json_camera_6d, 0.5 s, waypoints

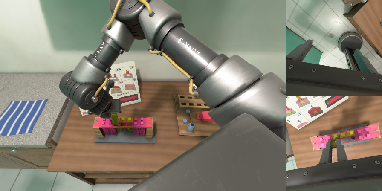R -143 67 621, 0 26 97, 100 0 0, 13. L -594 207 257, 0 64 77, 87 -38 32, 110. Base. Head -30 50. Camera 809, 0 -64 -77
{"right": {"position": [-0.143, 0.067, 0.621], "rotation": [-0.001, -0.967, 0.256, 1.000, -0.001, 0.000], "gripper": 0.013}, "left": {"position": [-0.594, 0.207, 0.257], "rotation": [-0.499, -0.663, 0.557, 0.866, -0.383, 0.321], "gripper": 0.110}, "base": [0.000, 0.000, 0.000], "head": [-0.523, 0.872]}

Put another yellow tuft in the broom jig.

{"right": {"position": [-0.143, 0.112, 0.675], "rotation": [-0.001, -0.967, 0.256, 1.000, -0.001, 0.000], "gripper": 0.000}, "left": {"position": [-0.595, 0.208, 0.258], "rotation": [-0.499, -0.663, 0.557, 0.866, -0.383, 0.321], "gripper": 0.110}, "base": [0.000, 0.000, 0.000], "head": [-0.522, 0.872]}
